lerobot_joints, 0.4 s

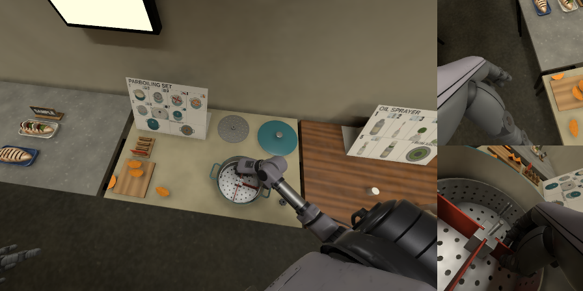R joints -21 13 106 39 -53 -46, 331 -263 62, 4 2 -100, 78 62 4, 13, tips 15 32 124, 22 61 125, 5 60 125, -12 41 60, -27 38 54. L joints -11 99 134 73 -66 118, 426 385 446, 3 -51 -86, -47 -77 44, 96, tips 15 12 123, 26 -105 124, 5 -106 125, -16 -106 122, -40 -102 103. Torso joints 693. Base. Head -35 66. Camera 209 -34 933, 33 -23 -91, -57 -82 0
{"right_j1.pos": -21.3, "right_j2.pos": 12.8, "right_j3.pos": 105.7, "right_j4.pos": 38.7, "right_j5.pos": -53.0, "right_j6.pos": -45.7, "right_grip.pos": 13, "right_thumb_x.pos": 14.9, "right_thumb_y.pos": 32.5, "right_thumb_z.pos": 124.0, "right_index_x.pos": 21.7, "right_index_y.pos": 60.6, "right_index_z.pos": 125.1, "right_middle_x.pos": 5.0, "right_middle_y.pos": 59.9, "right_middle_z.pos": 124.7, "right_ring_x.pos": -11.5, "right_ring_y.pos": 40.8, "right_ring_z.pos": 59.9, "right_little_x.pos": -27.3, "right_little_y.pos": 38.4, "right_little_z.pos": 54.4, "left_j1.pos": -10.8, "left_j2.pos": 99.3, "left_j3.pos": 134.4, "left_j4.pos": 72.8, "left_j5.pos": -66.1, "left_j6.pos": 118.3, "left_grip.pos": 100, "left_thumb_x.pos": 15.0, "left_thumb_y.pos": 12.0, "left_thumb_z.pos": 123.1, "left_index_x.pos": 25.9, "left_index_y.pos": -105.5, "left_index_z.pos": 124.4, "left_middle_x.pos": 5.0, "left_middle_y.pos": -106.2, "left_middle_z.pos": 125.3, "left_ring_x.pos": -16.1, "left_ring_y.pos": -106.4, "left_ring_z.pos": 121.7, "left_little_x.pos": -39.7, "left_little_y.pos": -102.0, "left_little_z.pos": 103.2, "t1.pos": 693.0, "forward.pos": 0.0, "left.pos": 0.0, "turn_left.pos": 0.0, "pan.pos": -35.1, "tilt.pos": 66.0}

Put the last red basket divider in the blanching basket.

{"right_j1.pos": -21.7, "right_j2.pos": 13.2, "right_j3.pos": 107.4, "right_j4.pos": 38.3, "right_j5.pos": -53.9, "right_j6.pos": -44.6, "right_grip.pos": 14, "right_thumb_x.pos": 15.0, "right_thumb_y.pos": 33.0, "right_thumb_z.pos": 124.0, "right_index_x.pos": 22.1, "right_index_y.pos": 61.1, "right_index_z.pos": 125.2, "right_middle_x.pos": 5.0, "right_middle_y.pos": 60.5, "right_middle_z.pos": 124.8, "right_ring_x.pos": -11.3, "right_ring_y.pos": 39.8, "right_ring_z.pos": 66.0, "right_little_x.pos": -27.3, "right_little_y.pos": 38.0, "right_little_z.pos": 58.9, "left_j1.pos": -10.8, "left_j2.pos": 99.3, "left_j3.pos": 134.4, "left_j4.pos": 72.7, "left_j5.pos": -66.1, "left_j6.pos": 118.3, "left_grip.pos": 100, "left_thumb_x.pos": 15.0, "left_thumb_y.pos": 11.9, "left_thumb_z.pos": 123.1, "left_index_x.pos": 25.9, "left_index_y.pos": -105.4, "left_index_z.pos": 124.4, "left_middle_x.pos": 5.0, "left_middle_y.pos": -106.2, "left_middle_z.pos": 125.3, "left_ring_x.pos": -16.1, "left_ring_y.pos": -106.3, "left_ring_z.pos": 121.7, "left_little_x.pos": -39.7, "left_little_y.pos": -102.0, "left_little_z.pos": 103.2, "t1.pos": 693.1, "forward.pos": 0.0, "left.pos": 0.0, "turn_left.pos": 0.0, "pan.pos": -35.0, "tilt.pos": 66.0}
